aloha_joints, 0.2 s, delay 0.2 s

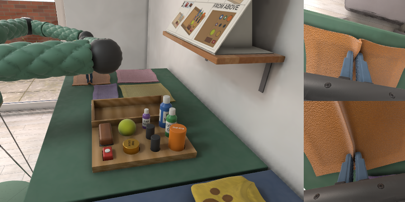R joints 92 -1 -96 102 -90 83 12, 545 300 16, 0 1 -100, 100 0 0, 6. L joints 74 86 -78 128 85 -87 -48, 544 477 16, 0 0 -100, 100 0 0, 7. Torso joints 523. Base. Camera 587 -893 460, 24 86 -44, 97 -25 4
[1.284, 1.499, -1.369, 2.238, 1.490, -1.516, -0.829, 0.07, 1.602, -0.013, -1.681, 1.776, -1.567, 1.446, 0.214, 0.06, 0.523, 0.000, 0.000, 0.000]

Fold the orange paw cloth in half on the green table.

[1.285, 1.500, -1.366, 2.240, 1.490, -1.518, -0.828, 0.06, 1.604, -0.013, -1.680, 1.775, -1.567, 1.449, 0.214, 0.06, 0.523, 0.000, 0.000, 0.000]
